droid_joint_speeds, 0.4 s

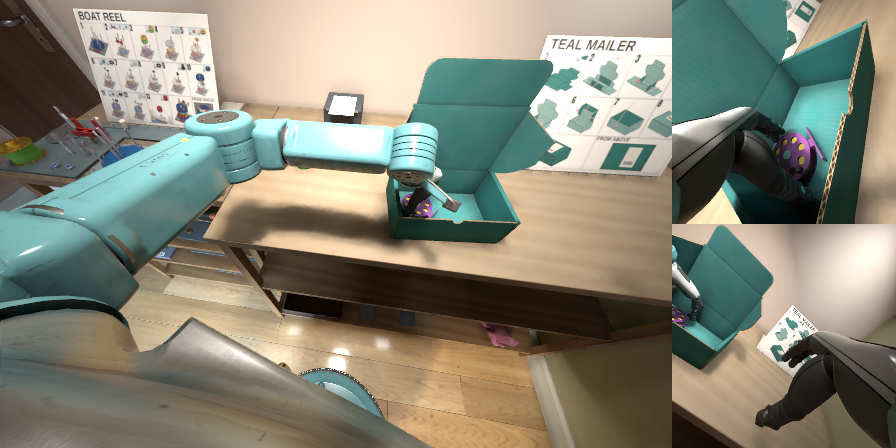R joints 70 94 -43 133 70 -49 37, 501 -330 999, 33 8 -94, 91 23 34, 81, tips 15 -1 124, 21 94 125, 4 95 125. L joints 90 17 -85 95 44 -75 65, 582 -4 827, 0 0 -100, -96 27 0, 88, tips 15 3 124, 21 -102 125, 4 -97 125. Torso joints 188. Base. Camera 188 29 1230, 53 24 -81, 40 -92 0

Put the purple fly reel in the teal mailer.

[0.00, 0.00, 0.00, 0.00, 0.00, -0.01, 0.00, 0.16, 0.000, 0.000, 0.000, 0.000, 0.000, 0.000, 0.000, 0.000, 0.000, 0.30, 0.01, 0.10, 0.33, -0.07, -0.37, 0.07, 0.11, 0.000, 0.000, 0.000, 0.000, 0.010, 0.000, 0.000, 0.000, 0.000, -0.001, 0.000, 0.000, 0.000]
